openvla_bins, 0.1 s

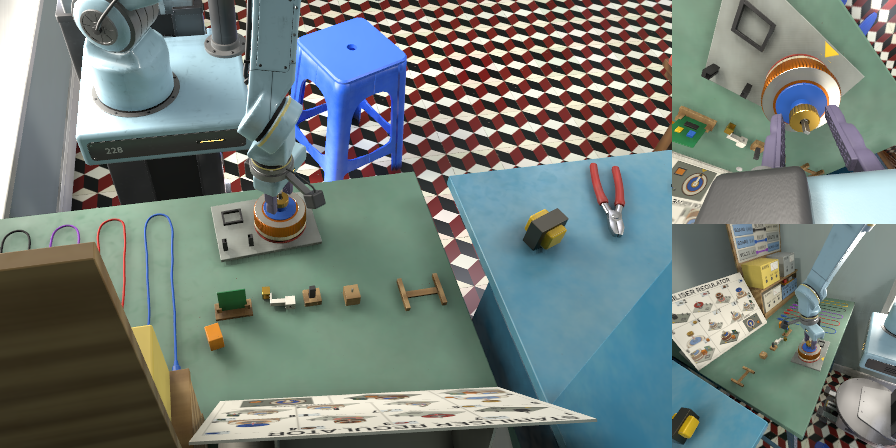R -106 -33 1039, -5 63 78, 46 -68 57, 42. Base. Camera 875, 5 -63 -78

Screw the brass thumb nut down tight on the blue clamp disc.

131 129 127 130 105 99 148 128 128 128
